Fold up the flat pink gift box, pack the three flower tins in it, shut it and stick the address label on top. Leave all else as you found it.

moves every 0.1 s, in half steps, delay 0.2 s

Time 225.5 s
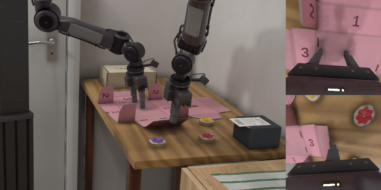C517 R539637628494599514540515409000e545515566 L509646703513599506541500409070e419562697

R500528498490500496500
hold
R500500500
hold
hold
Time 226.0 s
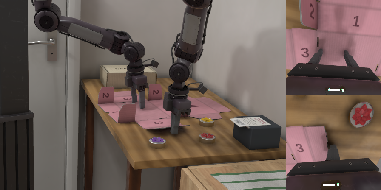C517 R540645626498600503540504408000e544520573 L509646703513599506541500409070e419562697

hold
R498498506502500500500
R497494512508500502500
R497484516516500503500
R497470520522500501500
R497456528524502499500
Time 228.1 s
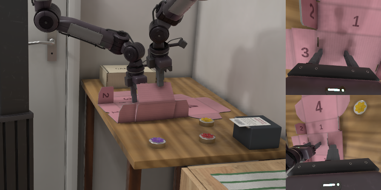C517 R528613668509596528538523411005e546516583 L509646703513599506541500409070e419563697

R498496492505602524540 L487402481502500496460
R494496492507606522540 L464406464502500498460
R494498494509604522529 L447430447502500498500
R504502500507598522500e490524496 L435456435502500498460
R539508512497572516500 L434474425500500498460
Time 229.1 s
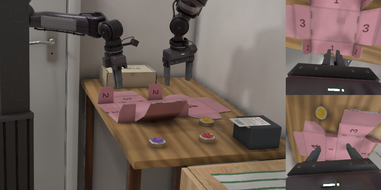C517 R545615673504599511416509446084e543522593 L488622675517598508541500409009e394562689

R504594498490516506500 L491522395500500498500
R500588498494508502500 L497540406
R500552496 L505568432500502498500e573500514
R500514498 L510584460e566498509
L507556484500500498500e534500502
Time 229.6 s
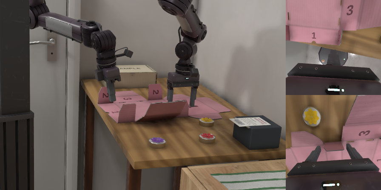C517 R548638674499600500409499459084e531530612 L486629649518598508541500409000e405561700

Le506502498
L496500498
R496498498 L496500498498502500500
hold
hold
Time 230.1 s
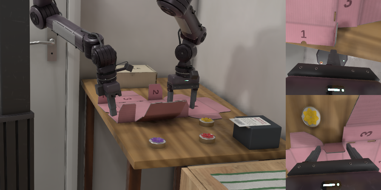C517 R549639674500600500409500459084e530531613 L487639646519598509541500409000e414561702

hold
hold
R496498498
R494498496
hold
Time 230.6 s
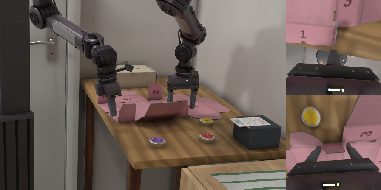C517 R549639674500600500409500459084e530531613 L487639646519598508540500408000e414561701

hold
hold
R488494493500500500496 L512498507
R478490491 L525494513502500496500
R479482489 L525486511502500494500
R478476491 L522478509504500492500
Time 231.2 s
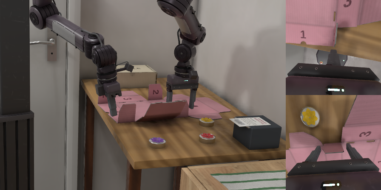C517 R547638673500600500409500459084e531531611 L488639647519598508540500408000e414561701

R473476489500500502496 L525472513507498488500
R469478486500500502494 L533474518507498484500
R463478484 L539478522507498484500
R459482482498498504492 L545482524507498484500
R459486482e507496488 L547490524509500478500
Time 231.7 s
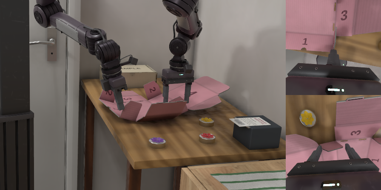C517 R543632671501600501408502460076e535530604 L494633649527595512540500408000e418559705

R459492482498500504492 L547496524511500473500
R461496482 L545498526513498471500
R459500482498500502496 L539498524515500471500
R459506480 L535506522515500471500
R461510480 L533510522513500473500
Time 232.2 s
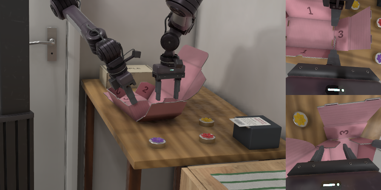C517 R533628668501600501408501460062e537530599 L506628654547586520541499409000e433551714

R463512482 L519512515509500484500
R467514484
R479514489 L496510504500500500500
R490514494
R492514496498498502492
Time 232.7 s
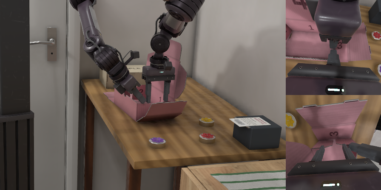C517 R524630664501600501408501460059e536533596 L513628658562574527541500409000e448544714

hold
hold
R496512496500500502500
hold
hold
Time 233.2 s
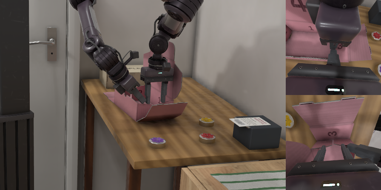C517 R524631663500600500409501459050e536533596 L513628658562573527541499409000e448544714

L478494493495500516540
L461478484489500527540
L459464486487500527540
R496510496 L458464492487500527540
L460472508487500527540
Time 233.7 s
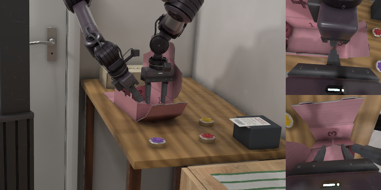C517 R524631663499600501409500459050e536533596 L509626656554581524541500409000e440547716

L461480524489500527540
L466490534489500527527
L470498543489498527500
L472502547489498525500
L474504545489494525500
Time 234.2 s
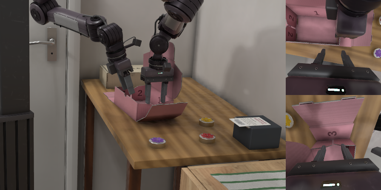C517 R524631663500600501409500459050e536533596 L498619660531594513540499408058e410559706

L481504529487458515500
L491502512486414501500
L500498504488394493500
L502498504488396493500
L505500528492422498500
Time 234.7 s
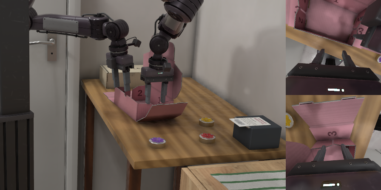C517 R524631663500600501409500459050e536533596 L493620669513599505568495427058e398564684

L507500556494452502500
L511500571496466502500
L510502573496470504500
L510502575496470504500
L510500575496468504500
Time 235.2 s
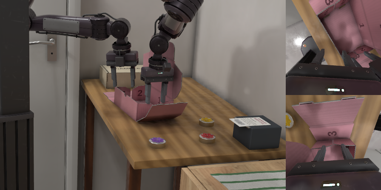C517 R524631663500600501409500459050e536533596 L494620679510599505598491485058e398565679

L510500573498468504500
L510502573498468504500
L510506573496468504500
L513512571496468504500
L511528561498468506500
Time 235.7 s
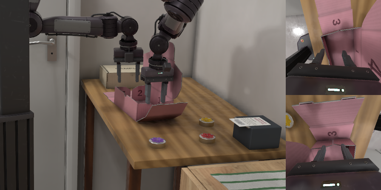C517 R524631663500600501409500459050e536533596 L498621700504600503599495516058e407566675

L510542549498470504500
L505542526498482502500
R496506496500500500460 L502532506500494500500
R496472496500500500460 L500518498
R496434496500496500460 L498514498500500500493
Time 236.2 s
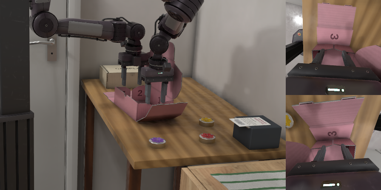C517 R524631663500600500409500459050e536533596 L501630715500600500591500541058e418566677

R502440502500460498500
R502476502498416500460
R500498500498396500468e513470517
R500498498500396500500
R507482486504420498500
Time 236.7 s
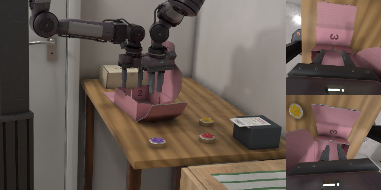C517 R523621663500600500426500433017e539528595 L501630715500600500591500542055e419566677

R513466471510450496500
R520468457512464495500
R525482447512466495500
R527492445512466497500
R527494445514466497500
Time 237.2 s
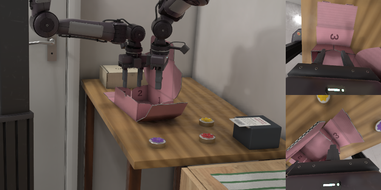C517 R526615657502600506484507401000e544520587 L501631715500600500591500542051e419566677

R527498445514466495500
R527502445512468495500
R527508447512468495500
R526518451512466495500
R520534463510470496500e488490459
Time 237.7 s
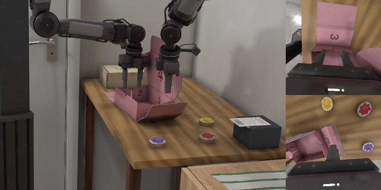C517 R533614642502598519517519403000e544513562 L501631715500600500591500542051e419566677

R515550479508478496500
R512558493504488498500
R506558502
R502536504
hold
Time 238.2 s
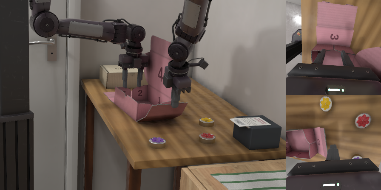C517 R539625633500596528539526412000e541513553 L501631715500600500591500542051e419566677

hold
hold
hold
R500500504
hold
R500498504
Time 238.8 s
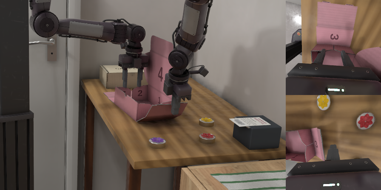C517 R539630633500596528539526412000e541515555 L501631715500600500591500542051e419566677

hold
hold
hold
R487490523502500498500
R478478549502502494500
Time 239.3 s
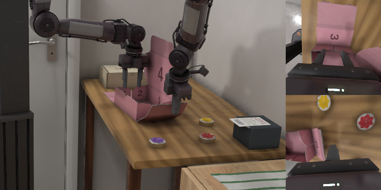C517 R540630634500596528539526412000e541515556 L501631715500600500591500542051e419566677

R477462561505504486500
R481452565509506478530
R483460569513508473500e507508530
R486474573516508469540
R488492572516508469540
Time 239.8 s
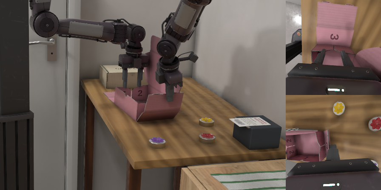C517 R535621648513593533539526412000e542517560 L501631715500600500591500542051e419566677

R487510565517510473540
R483526559515506485540
R479534551510502496534
R486536533
R491536518502500502493
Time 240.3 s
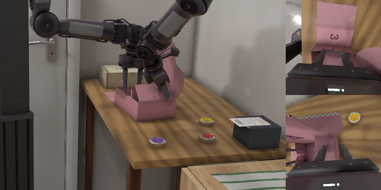C517 R531623665535583544539529413053e542525573 L501630715500600500591500542051e419566677

R493534512498500500500
R494532510494500498481
R494532508488500495500
R498534502480500491487
R498534498476498491500
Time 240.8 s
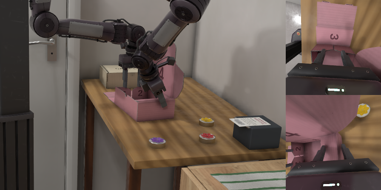C517 R529632670536583543539528412048e539531581 L501630715500600500591500542051e419566677

R498532500476498491490
R500532494476500491491
R500528496478500491490
R502522494486500495490
R504508492494500498470 L494512500
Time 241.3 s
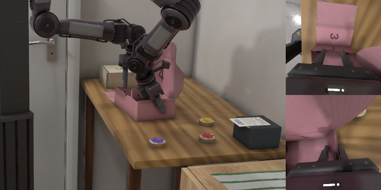C517 R530640669544587524541505409030e533538589 L501630714500600500591500542051e419566677

R504502490
R505500488
R507496488
R502494496
R502490498
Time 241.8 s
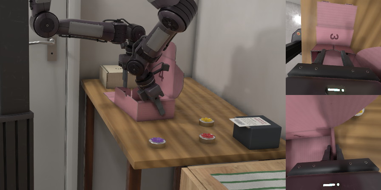C517 R530641667545587520541500409012e532539591 L501630715500600500591500542051e419566677

R502490500
R500492500
R500492498
hold
R500494500
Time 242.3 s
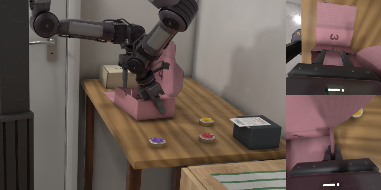C517 R531640667545587519541499409009e532539590 L501630715500600500591500542051e419566677

hold
R500496500
hold
R500502500506500502507
R500514500
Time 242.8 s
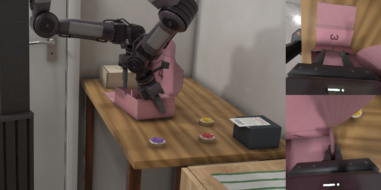C517 R531639666546587518541498409009e532539590 L501630715500600500591500542051e419566677

R500522500
R498526502
R498534500
R498538500500500500507
R500540500500500498510
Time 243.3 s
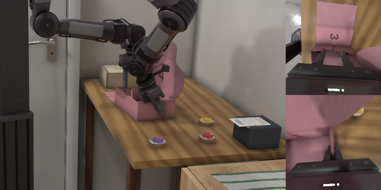C517 R531642666545587520541500409010e532539591 L501630714500600501591499542051e419566677

R500536502502500494505
hold
R504530500
R506524500
R506510500
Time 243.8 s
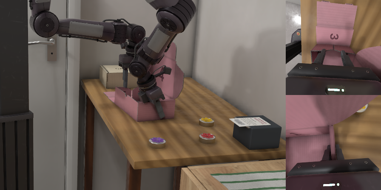C517 R530644666540589520542501409015e531540591 L501630714500600500591500542051e420566677

R506502500503502486497
R506502500
R502506502502502490497
hold
R500508502502500492497
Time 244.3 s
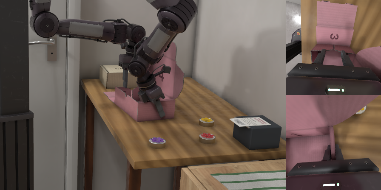C517 R530643666542588520541500409010e532540591 L501630714500600500591500542051e419566677

hold
hold
R498506502502500496500 L494488500
R498504500500500500500 L494466500500508500460
R498504500500500500500 L498468500500546500460
R498504500 L498486498500588500460
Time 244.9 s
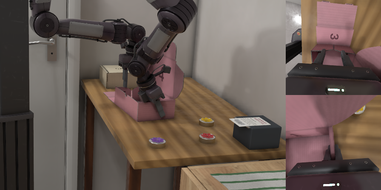C517 R531643666542588519541500409009e531540590 L501630714500600500591500542050e419566677

L498496500500606498500
L496498504500602500500
L487490523502574502461
L478480549502546502500
L471482561502534502500e515496519
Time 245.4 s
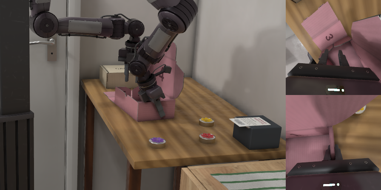C517 R530643666541589519541500409009e531540590 L500625715500600500595500469025e418566678

L471492563504532504500e515496525
L471502563504532504500e509498530
Re502498510 L471508565504532504500e504496534
L469512563502532504500e500494538
L471516561504532502500
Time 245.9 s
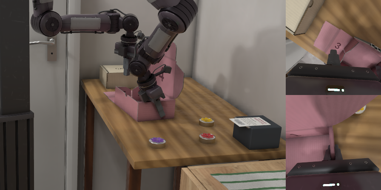C517 R530643666541589519541500409009e532540590 L494623731498600504577504436000e420565683

L473526557504532502500
L475536553504532504500
L482548541504530504500
L487558527504528502500
L489564517502518500500
